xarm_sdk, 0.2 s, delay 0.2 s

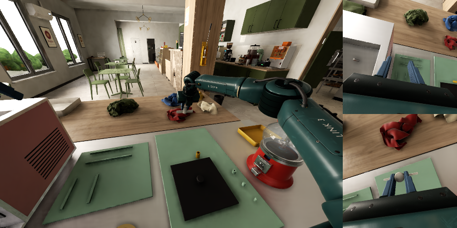R 691 -221 227, 47 -4 -88, -9 -100 0, 23. L 512 380 414, 64 0 -77, 0 -100 0, 45. Base. Camera 118 -18 532, 85 -18 -50, -20 -98 0
right.set_servo_cartesian([691.3, -220.8, 226.5, -179.9, -27.8, -5.1])
right.set_gripper_position(177)
left.set_servo_cartesian([512.3, 380.0, 413.5, -179.9, -39.9, -0.2])
left.set_gripper_position(345)
base.move(0.0, 0.0, 0.0)

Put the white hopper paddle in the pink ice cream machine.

right.set_servo_cartesian([675.6, -152.3, 311.2, -179.8, -27.9, -9.5])
right.set_gripper_position(0)
left.set_servo_cartesian([512.3, 380.0, 413.3, -179.9, -40.0, -0.1])
base.move(-0.1, 0.2, 0.0)
